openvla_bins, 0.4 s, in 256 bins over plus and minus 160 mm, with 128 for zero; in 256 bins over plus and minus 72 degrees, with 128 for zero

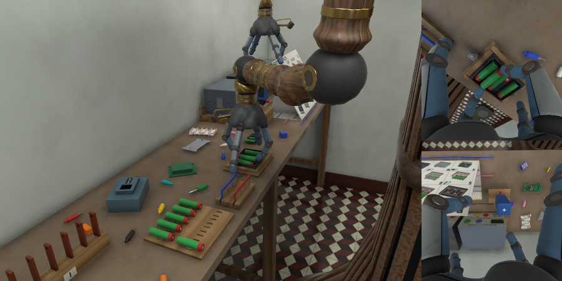R 235 -348 1403, 5 92 39, -96 16 -24, 121, tips 0 -70 179, 146 0 158, 0 70 179, -146 0 158. L 122 46 1079, 5 92 38, -88 -14 45, 61, tips 0 40 179, 116 0 177, 0 -40 179, -115 0 177. Base. Camera 513, -5 -92 -39

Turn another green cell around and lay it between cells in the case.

128 128 128 128 128 128 158 128 128 128 128 128 128 128 128 128 128 128 128 128 128 128 128 128 128 87 128 132 129 133 128 125 128 125 129 123 128 125 128 128 128
